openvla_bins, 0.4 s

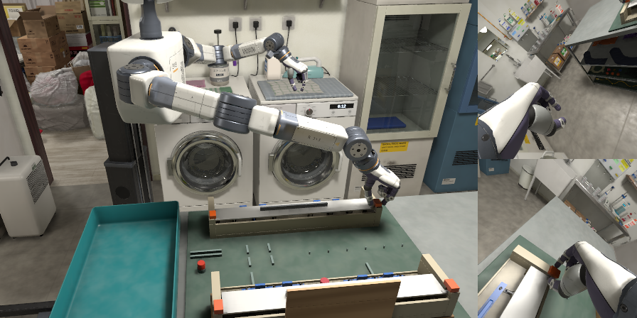R 400 122 1077, -2 89 46, 100 -3 9, 13, tips 15 28 124, 15 67 125, 7 45 65, -10 42 59, -21 41 53. L 261 -311 1632, 13 88 46, -89 -10 44, 7, tips 15 -31 124, 15 -62 125, 6 -43 74, -10 -40 66, -22 -39 59. Camera 717, -1 -88 -47

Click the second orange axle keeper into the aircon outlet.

128 123 125 128 128 128 38 128 127 128 128 128 128 128 127 132 128 128 132 128 127 130 128 128 128 128 128 128 18 128 128 128 128 128 128 128 128 128 128 128 128 128 128 128
